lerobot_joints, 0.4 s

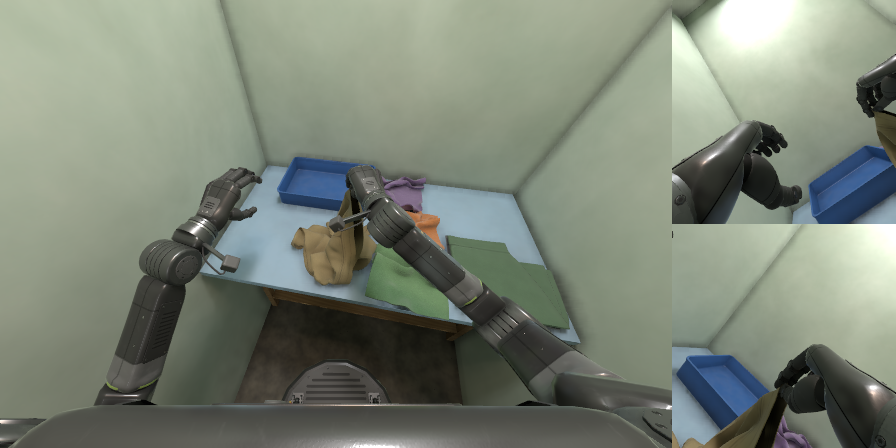R joints 33 22 -45 114 -12 -57 48, 546 -41 255, 65 16 -74, 72 17 67, 0, tips 11 50 120, 21 52 124, 4 57 127, -12 50 122, -28 51 109. L joints -2 25 1 130 35 -32 -3, 472 201 291, 77 -29 -57, -54 20 -82, 59, tips 15 -10 125, 21 -84 125, 4 -84 125, -13 -85 122, -27 -87 109. Torso joints 379. Base. Head 0 50. Camera 68 1 666, 64 0 -77, 0 -100 0
{"right_j1.pos": 32.5, "right_j2.pos": 22.0, "right_j3.pos": -45.4, "right_j4.pos": 113.5, "right_j5.pos": -12.0, "right_j6.pos": -57.0, "right_j7.pos": 48.0, "right_grip.pos": 0, "right_thumb_x.pos": 11.3, "right_thumb_y.pos": 50.0, "right_thumb_z.pos": 120.1, "right_index_x.pos": 21.1, "right_index_y.pos": 51.9, "right_index_z.pos": 124.5, "right_middle_x.pos": 3.7, "right_middle_y.pos": 57.4, "right_middle_z.pos": 126.8, "right_ring_x.pos": -12.3, "right_ring_y.pos": 49.6, "right_ring_z.pos": 121.7, "right_little_x.pos": -27.7, "right_little_y.pos": 51.3, "right_little_z.pos": 109.4, "left_j1.pos": -1.8, "left_j2.pos": 25.5, "left_j3.pos": 0.9, "left_j4.pos": 129.8, "left_j5.pos": 34.7, "left_j6.pos": -31.9, "left_j7.pos": -2.7, "left_grip.pos": 61, "left_thumb_x.pos": 14.6, "left_thumb_y.pos": -10.0, "left_thumb_z.pos": 124.6, "left_index_x.pos": 21.3, "left_index_y.pos": -83.8, "left_index_z.pos": 125.2, "left_middle_x.pos": 3.8, "left_middle_y.pos": -84.3, "left_middle_z.pos": 125.2, "left_ring_x.pos": -12.9, "left_ring_y.pos": -85.0, "left_ring_z.pos": 121.8, "left_little_x.pos": -27.3, "left_little_y.pos": -86.7, "left_little_z.pos": 109.4, "t1.pos": 378.8, "forward.pos": 0.0, "left.pos": 0.0, "turn_left.pos": 0.0, "pan.pos": 0.1, "tilt.pos": 50.0}

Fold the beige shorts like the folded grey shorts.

{"right_j1.pos": 33.9, "right_j2.pos": 21.7, "right_j3.pos": -45.4, "right_j4.pos": 109.9, "right_j5.pos": -9.7, "right_j6.pos": -55.8, "right_j7.pos": 47.2, "right_grip.pos": 0, "right_thumb_x.pos": 19.2, "right_thumb_y.pos": 71.3, "right_thumb_z.pos": 108.6, "right_index_x.pos": 19.5, "right_index_y.pos": 37.0, "right_index_z.pos": 117.3, "right_middle_x.pos": 4.6, "right_middle_y.pos": 46.1, "right_middle_z.pos": 120.1, "right_ring_x.pos": -12.3, "right_ring_y.pos": 49.9, "right_ring_z.pos": 121.7, "right_little_x.pos": -27.6, "right_little_y.pos": 51.3, "right_little_z.pos": 109.4, "left_j1.pos": -1.8, "left_j2.pos": 25.5, "left_j3.pos": 1.0, "left_j4.pos": 129.8, "left_j5.pos": 34.7, "left_j6.pos": -31.9, "left_j7.pos": -2.7, "left_grip.pos": 62, "left_thumb_x.pos": 14.7, "left_thumb_y.pos": -9.6, "left_thumb_z.pos": 124.5, "left_index_x.pos": 21.2, "left_index_y.pos": -83.2, "left_index_z.pos": 125.2, "left_middle_x.pos": 3.8, "left_middle_y.pos": -84.7, "left_middle_z.pos": 125.2, "left_ring_x.pos": -12.8, "left_ring_y.pos": -85.2, "left_ring_z.pos": 121.8, "left_little_x.pos": -27.2, "left_little_y.pos": -86.0, "left_little_z.pos": 109.5, "t1.pos": 378.8, "forward.pos": -0.1, "left.pos": -0.2, "turn_left.pos": 0.0, "pan.pos": 0.2, "tilt.pos": 50.0}
